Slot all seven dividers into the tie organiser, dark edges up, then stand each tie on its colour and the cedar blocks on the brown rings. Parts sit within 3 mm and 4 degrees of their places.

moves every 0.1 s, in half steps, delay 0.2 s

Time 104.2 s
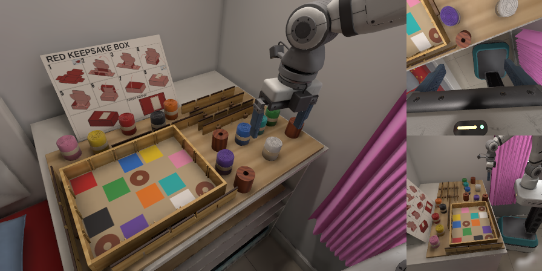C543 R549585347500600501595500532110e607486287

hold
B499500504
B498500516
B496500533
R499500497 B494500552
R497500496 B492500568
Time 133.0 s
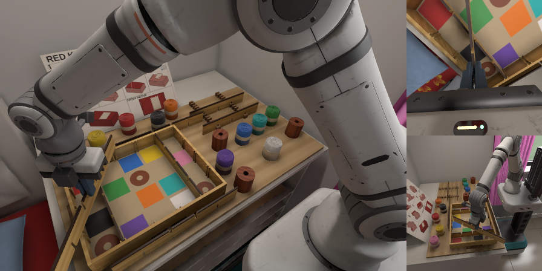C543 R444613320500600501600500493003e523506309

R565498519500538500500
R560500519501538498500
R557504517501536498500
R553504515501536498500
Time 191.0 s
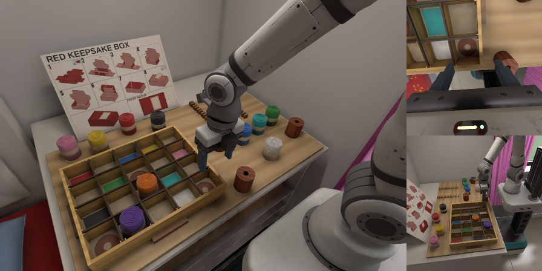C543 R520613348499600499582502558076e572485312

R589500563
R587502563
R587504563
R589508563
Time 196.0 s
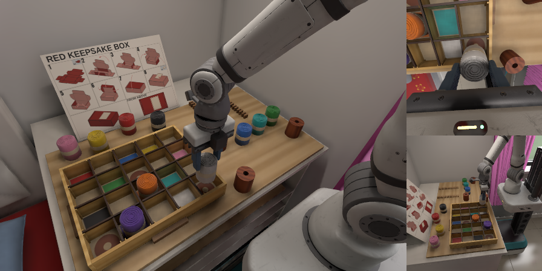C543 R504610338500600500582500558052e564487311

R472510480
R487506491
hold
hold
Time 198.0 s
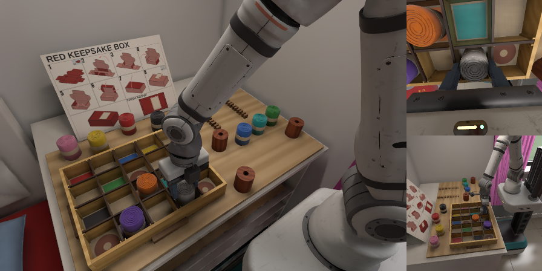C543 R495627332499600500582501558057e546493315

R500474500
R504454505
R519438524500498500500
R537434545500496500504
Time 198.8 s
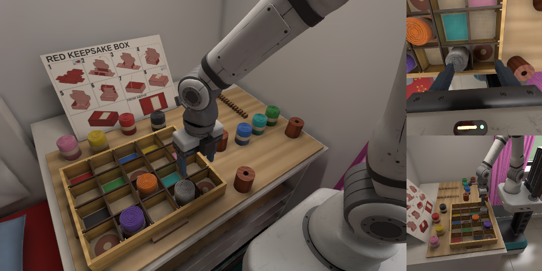C543 R506613345499600500580501560076e563487314

R572500586501496498500
R572502586500496500500
R571502588500496500500
R568502589503496499500
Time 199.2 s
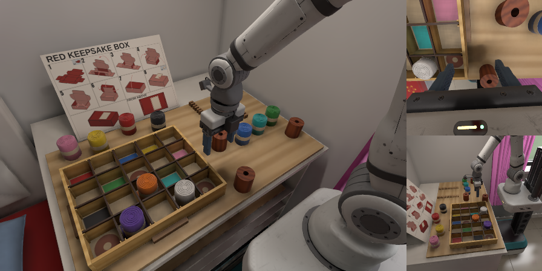C543 R521612364499600499578501562076e568487319

R568500589503496499500
R569502587
R571504588501498498500
R571504588501496498500
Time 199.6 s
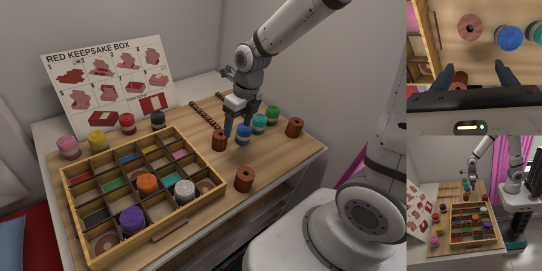C543 R537612383499600500577501564076e571488326

R571508588501496498500
R567514586501496498500
R560520578
R551522566503496499500
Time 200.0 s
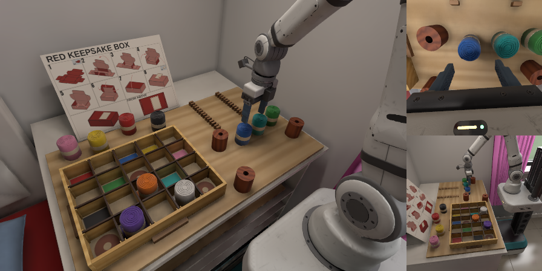C543 R552614401499600500575501566076e574491337

R537518545
R522514527
R509508512
R503502504500500500500
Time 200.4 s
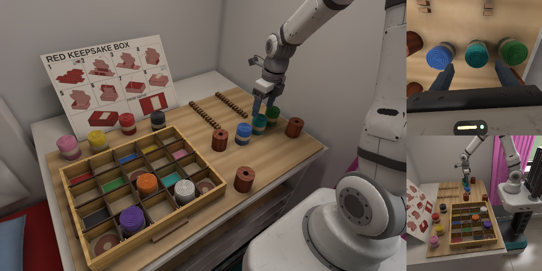C543 R561618411499600500574500568076e576495346

hold
hold
R498512499501500498500
R496526498
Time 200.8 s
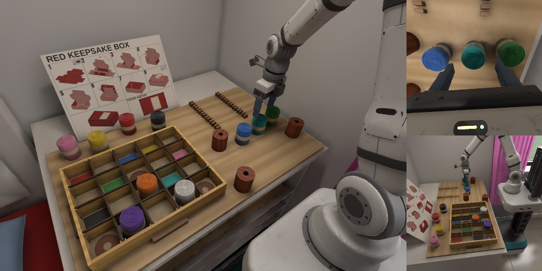C543 R561618412499600500574500568076e576495346

R496538498
R498540499
R500532500
R500520500500500500460
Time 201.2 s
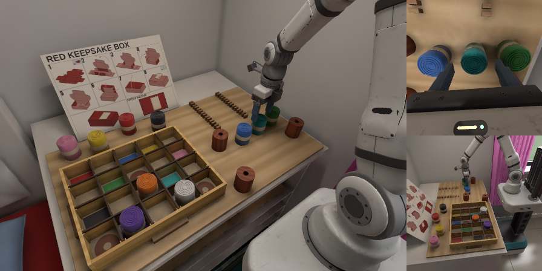C543 R560625412500600501574500568076e574498351

R500510500500500500460
R501506498500500500460
hold
R500500500
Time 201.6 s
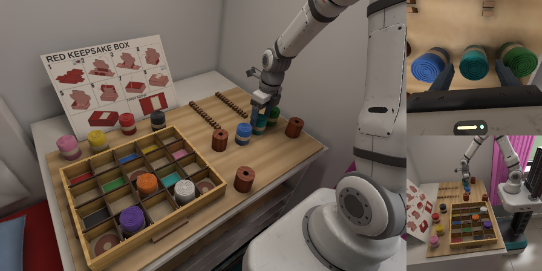C543 R560629412500600501574500568076e574499353

hold
R500500500500500500460
R500500500500500500460
R500500500500500500460
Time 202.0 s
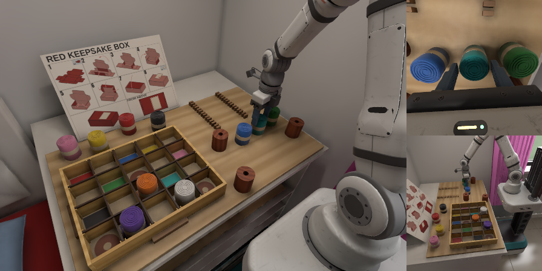C543 R560629412500600501574500568053e574499353

R500500500500500500490
R500500500500500500490
R500500500500500500490
R500496500
R500480500500498500500
R500458500
R501430498500494500500
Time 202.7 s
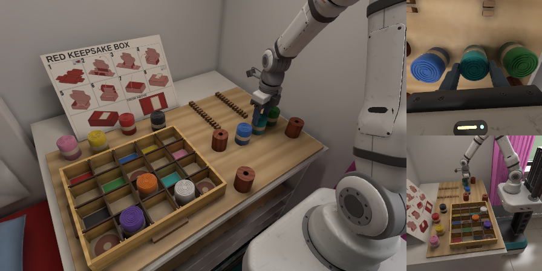C543 R560627412500600500573500568052e574498352

R494410494500488500500
R474418477500484500500
R448440456500484500500
R432468441500486500500
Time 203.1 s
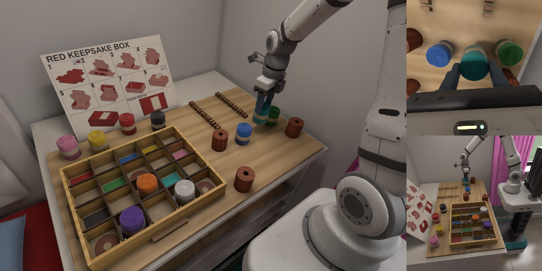C543 R558610409500600501568499574052e576492340

R425490432498486499500
R422500431497486501500
R419502431499486502500
R420500430499486502500
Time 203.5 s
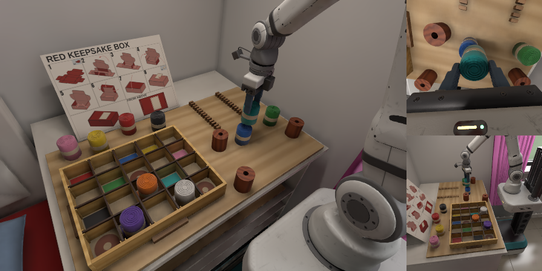C543 R542606396501600500560499580052e572489330

R421500428499488502500
R422500431499488502500
R422502431499486502500
R420502430499486502500
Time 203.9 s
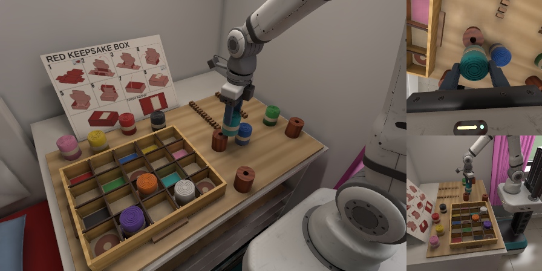C543 R525606381500600501551499586052e568488324

R419502431500488500500
R419502431500488500500
R420506430499488502500
R420510430499488502500
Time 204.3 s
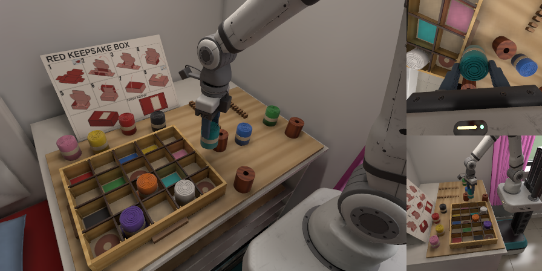C543 R507607366500600501543499590052e562489320

R421514432499488502500
R429518442497488501500
R441520453497488501500
R459518467499492502500
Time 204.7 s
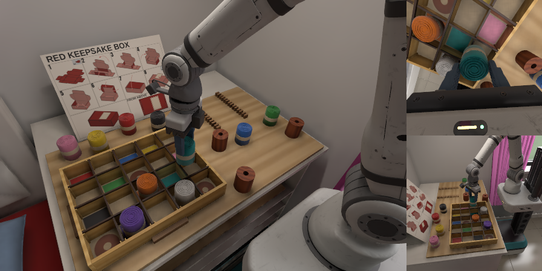C543 R491609352500600500534500594052e554491318

R475512480499496502500
R491506491500498500500
R499502497500498500500
R500500500
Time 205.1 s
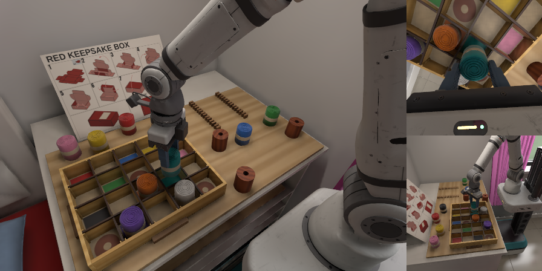C543 R484612347500600500530500595052e549493318

hold
R500502500
R500514500
R502528501
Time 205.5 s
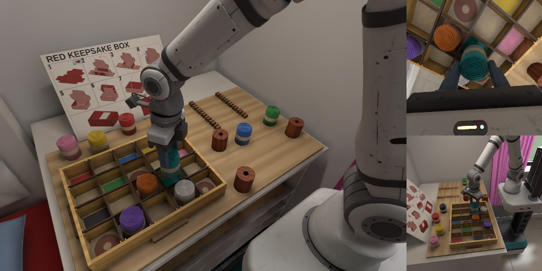C543 R484612347499600500530500596052e549493318

R502544501
R500552500
R500546500
R500534500
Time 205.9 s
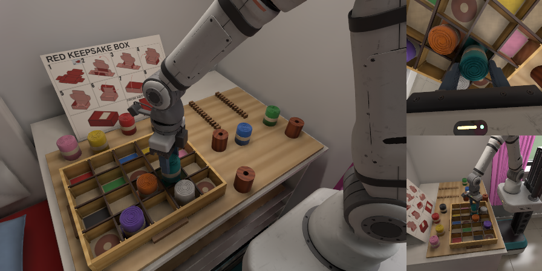C543 R485621347500600500530500596052e543495321

R500524500
R501518498
hold
hold
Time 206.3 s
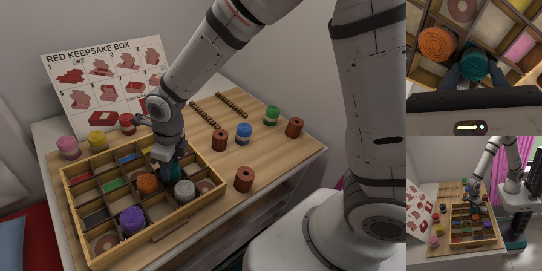C543 R484627347499600500530500596052e539498322

hold
R500500500500502500520
R500498500
R500496500
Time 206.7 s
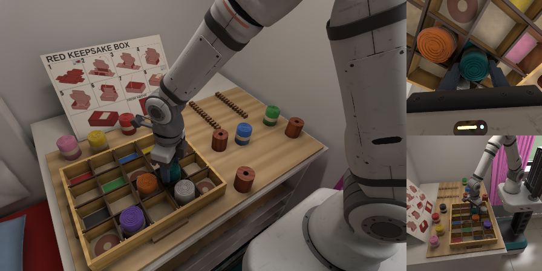C543 R484627347499600500530500595055e539498322

R500490500
R502474501
R504456505
R524440519
